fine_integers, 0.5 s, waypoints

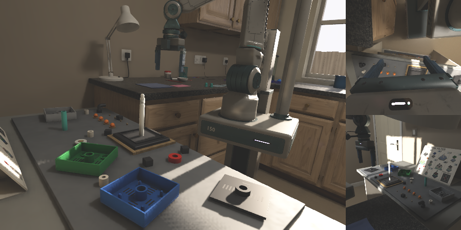R 193 -279 245, 0 0 -100, 0 100 0, 110. Camera 965 258 295, -81 -53 -26, -56 83 7
19264,-27890,24475,0,-31416,-2,11000

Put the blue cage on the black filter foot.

21252,-26674,25406,-282,-31288,-37,11000
